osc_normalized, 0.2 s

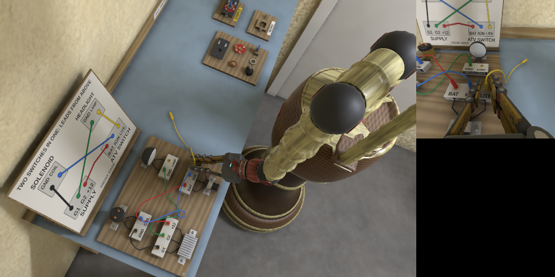R 407 363 963, 81 9 -57, 14 -99 3, 21. Base. Camera 368 780 2127, 3 -41 -91, -90 -40 15

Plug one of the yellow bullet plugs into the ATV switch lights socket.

[-0.045, -0.010, 0.037, 0.000, 0.000, 0.000, 0.68, 0.000, 0.000, 0.000]
